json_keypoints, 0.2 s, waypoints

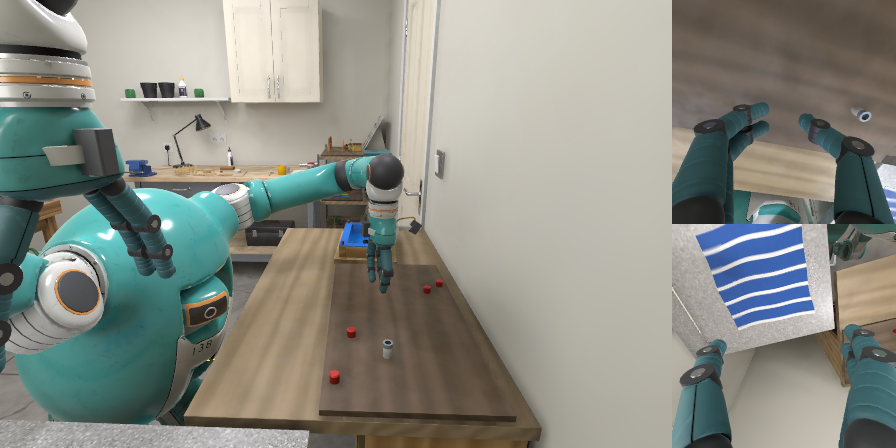R 300 -366 310, 0 0 -100, 0 100 0, 126, tips 0 -75 146, 12 74 147, -12 74 147. L 471 144 102, 0 -1 -100, 38 -93 1, 32, tips 0 25 146, 12 -24 147, -12 -24 147. Base. Camera 557 -568 454, -24 92 -30, 97 25 0
{"right": {"points": [300.0, -366.0, 430.3, 300.0, -439.3, 310.5, 300.0, -293.2, 310.2], "thumb": [0.0, -74.9, 145.6], "index": [11.5, 73.6, 146.7], "middle": [-11.5, 73.6, 146.7]}, "left": {"points": [471.6, 144.7, 221.8, 480.9, 119.4, 102.0, 461.3, 167.8, 101.6], "thumb": [0.0, 25.2, 145.6], "index": [11.5, -24.2, 146.7], "middle": [-11.5, -24.3, 146.7]}, "base": [0.0, 0.0, 0.000]}

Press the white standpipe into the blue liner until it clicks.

{"right": {"points": [299.8, -366.1, 430.6, 299.9, -439.1, 310.6, 299.9, -293.0, 310.6]}, "left": {"points": [484.8, 94.0, 221.8, 494.8, 68.8, 102.0, 473.8, 117.1, 101.6], "thumb": [0.0, 25.1, 145.7], "index": [11.5, -25.0, 146.8], "middle": [-11.5, -25.0, 146.7]}, "base": [0.0, -0.1, 0.000]}
